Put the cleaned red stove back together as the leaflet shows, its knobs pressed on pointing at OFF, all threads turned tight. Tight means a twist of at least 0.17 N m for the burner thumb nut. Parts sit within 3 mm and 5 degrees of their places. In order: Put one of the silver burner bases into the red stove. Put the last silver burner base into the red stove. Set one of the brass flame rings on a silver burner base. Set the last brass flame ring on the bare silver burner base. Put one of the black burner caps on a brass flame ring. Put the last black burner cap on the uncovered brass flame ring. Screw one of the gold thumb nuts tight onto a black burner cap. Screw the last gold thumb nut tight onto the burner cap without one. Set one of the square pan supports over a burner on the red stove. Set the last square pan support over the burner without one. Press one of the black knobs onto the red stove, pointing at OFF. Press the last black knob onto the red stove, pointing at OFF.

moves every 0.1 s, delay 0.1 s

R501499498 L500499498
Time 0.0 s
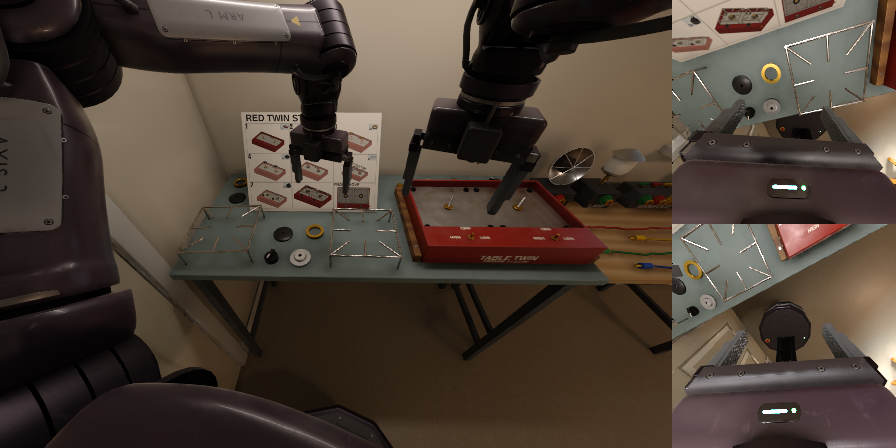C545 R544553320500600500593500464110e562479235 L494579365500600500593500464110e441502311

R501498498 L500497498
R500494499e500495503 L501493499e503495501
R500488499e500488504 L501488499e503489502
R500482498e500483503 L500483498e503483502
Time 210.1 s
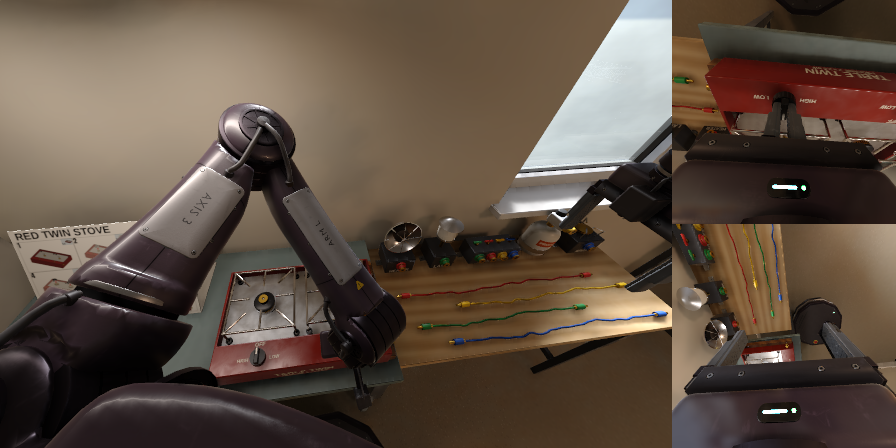C545 R605571309500600500509500400110e602495232 L508648300497596527401500487009e474535325

L499502499
L499504499
L499505499
L499507500
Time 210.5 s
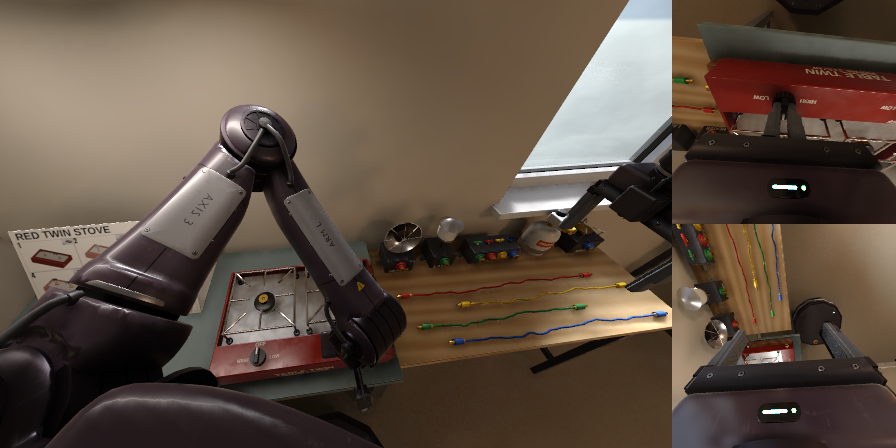C545 R605571309500600500509500400110e602495232 L508648300496596527401500487009e474536326

L499509500
L499511500
hold
hold
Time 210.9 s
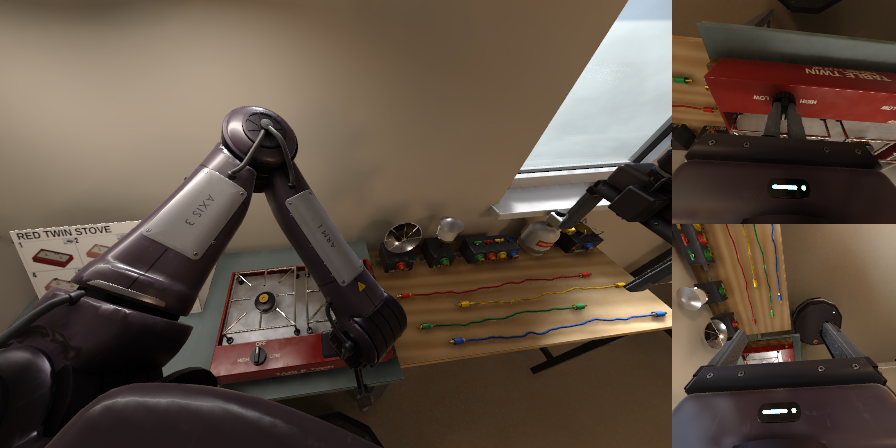C544 R605571309500600500509500400110e603495233 L508649301496596528401500487009e475536326

L499510499
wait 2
L499507499
L499504499
L499501499
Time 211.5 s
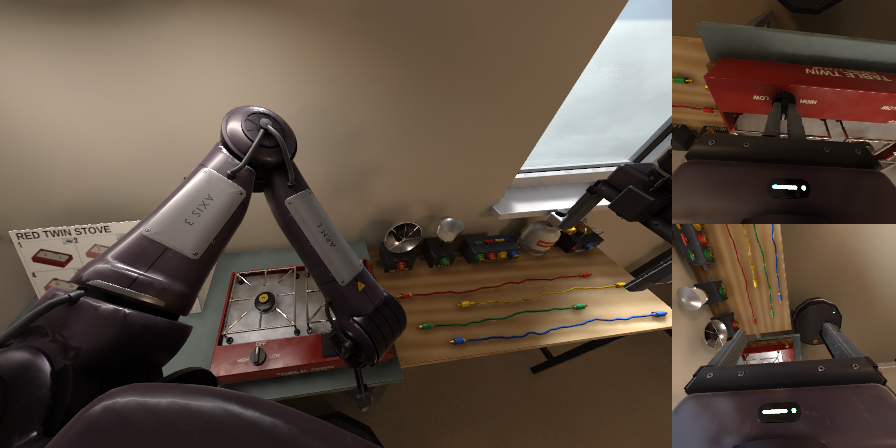C545 R605571309500600500509500400110e603495233 L508648300496596527401500487009e474536326

L499498499
L499497499
hold
hold
hold
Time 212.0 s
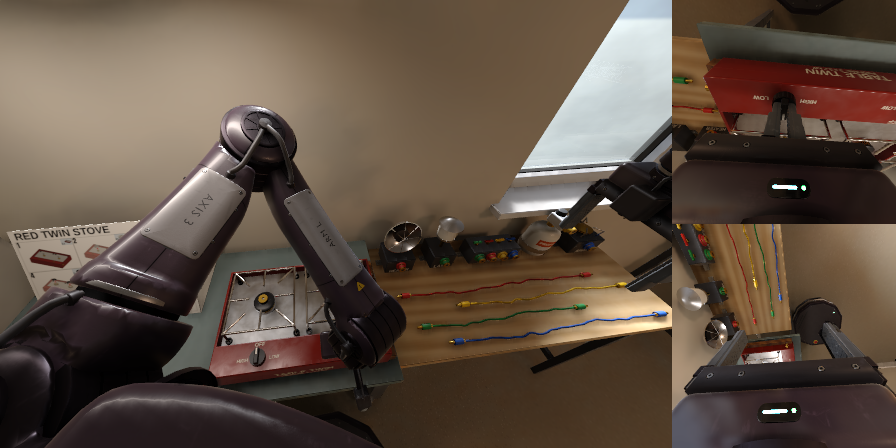C545 R605571309500600500509500400110e602494232 L508648300496596527401500487009e474536325

hold
L499498499
L499499499499500500511
hold
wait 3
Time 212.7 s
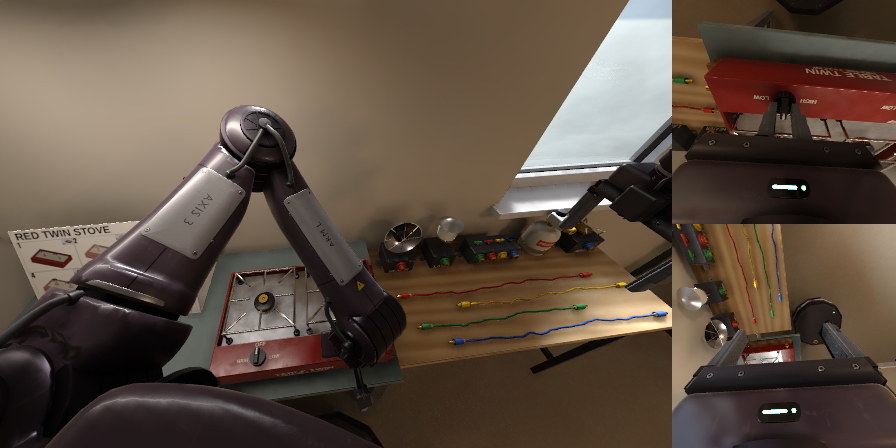C545 R605571309500600500509500400110e602495232 L508648300496596527401500487019e474536326

hold
hold
L499492499
L499481500500500500540
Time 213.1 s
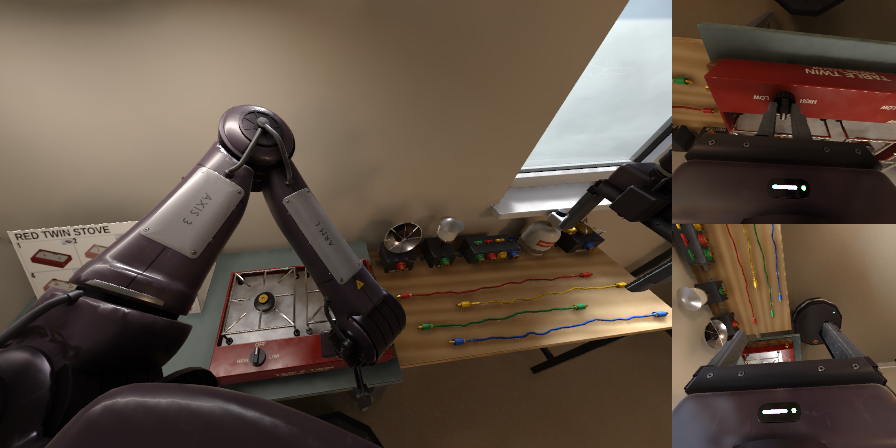C545 R605571309500600500509500400110e602495232 L508648300496596526401500487020e473536326

L502465502497500499540e478473498
L507453505494500499540
L513449511490500499540
L519452516486500499540
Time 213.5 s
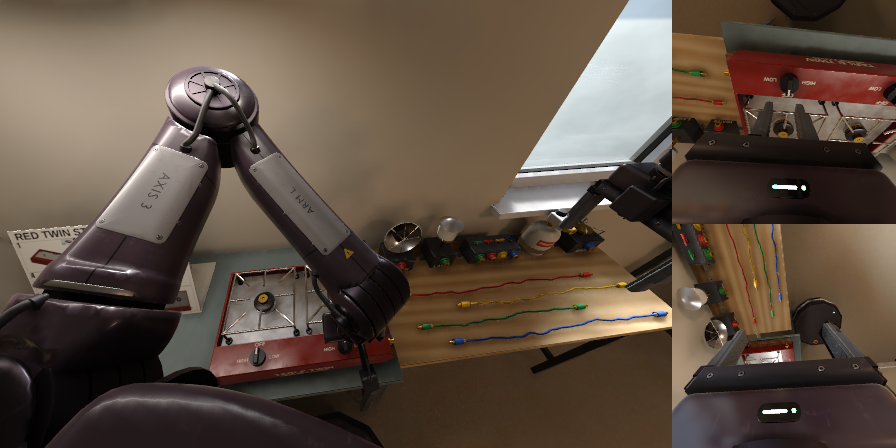C545 R605571309500600500509500400110e602495232 L510631302497598520401500487038e465525325

L527466524486500498535
L532481530489500498500
L527493525493500499500
L518498516
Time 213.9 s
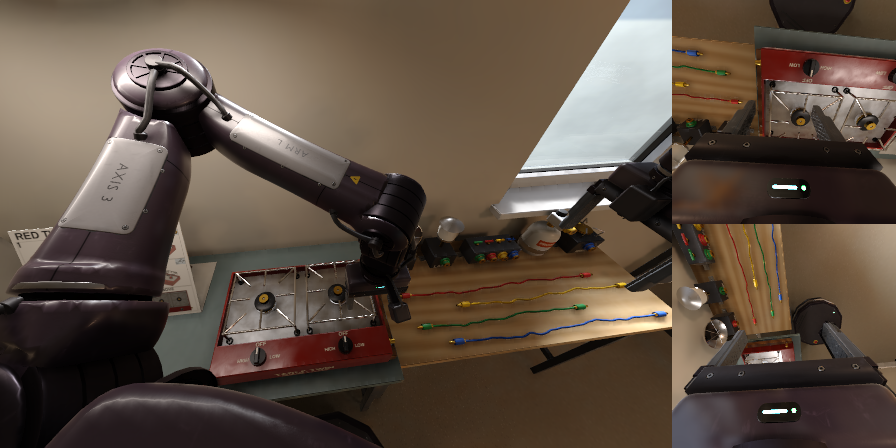C545 R605571309500600500509500400110e603495232 L523618313500600502401500487080e455521324

L507500507e507499499
L500500501500500500500
hold
hold
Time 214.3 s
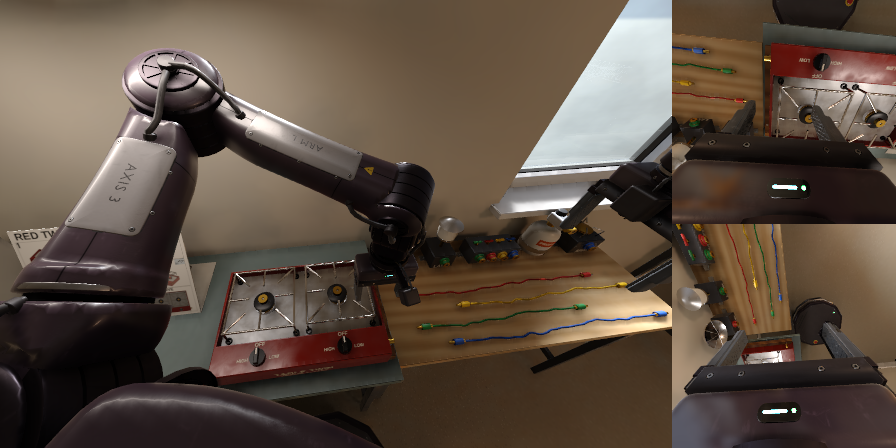C545 R605571309500600500509500400110e602494232 L526618316500600500401500487080e457521324

hold
hold
hold
hold
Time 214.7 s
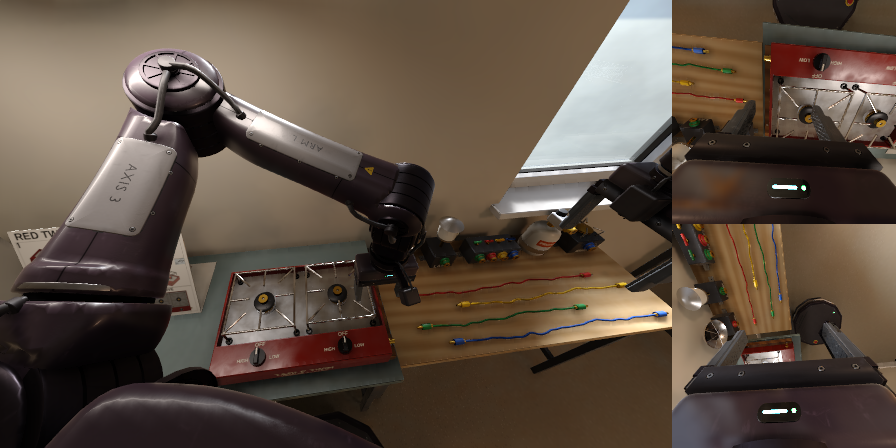C545 R605571309500600500509500400110e602495232 L526618316500600500401500487080e457521324

hold
hold
hold
hold
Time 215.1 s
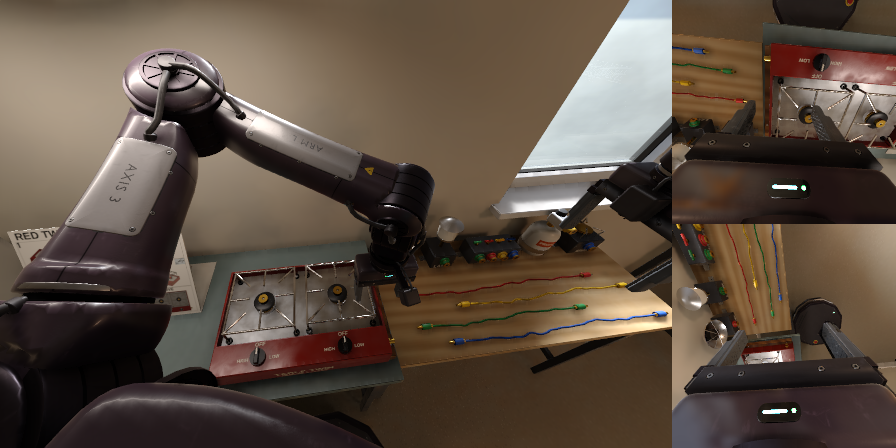C545 R605571309500600500509500400110e602495232 L526618316500600500401500487080e457521324

hold
L499499499
hold
hold
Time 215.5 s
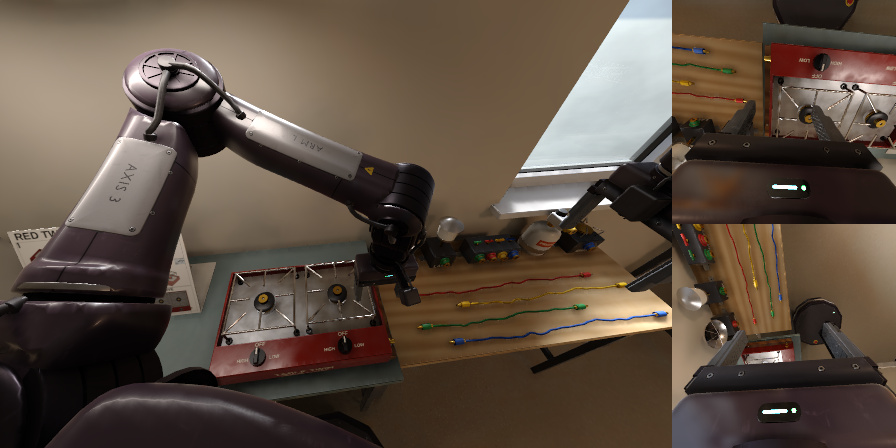C545 R605571309500600500509500400110e602495232 L526618316500600500401500487080e457521324

hold
hold
hold
hold
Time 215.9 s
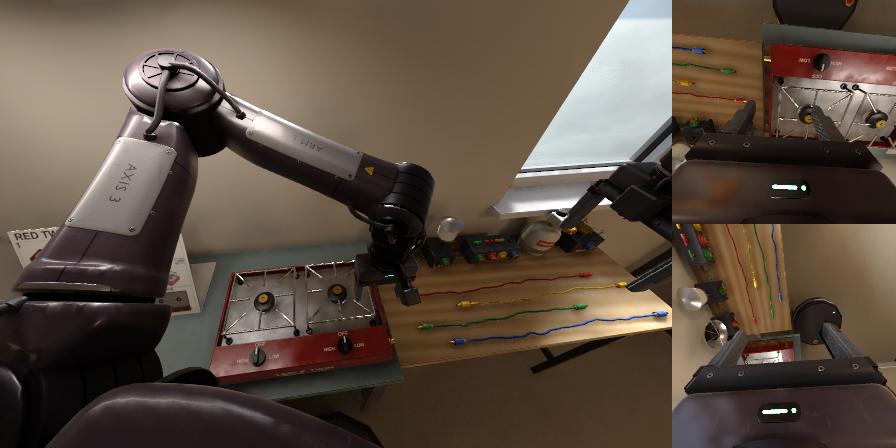C545 R605571309500600500509500400110e602495232 L526618316500600500401500487080e457521324

done
